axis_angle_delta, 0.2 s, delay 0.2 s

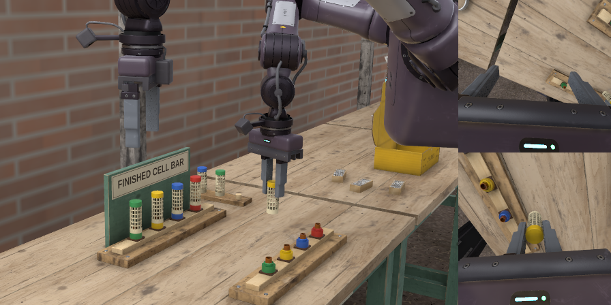R 351 -54 140, 0 0 -100, 79 -62 0, 24. L 539 280 322, 0 0 -100, 0 -100 0, 110. Base. Camera 269 1312 549, 12 -96 -24, -99 -13 2

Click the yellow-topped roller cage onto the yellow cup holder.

right position: -2.8 8.2 0.9; rotation: 0.04 0.04 1.00 6.6; gripper: 0.0
left position: 0.0 0.0 0.0
base: 0.0 0.0 0.0
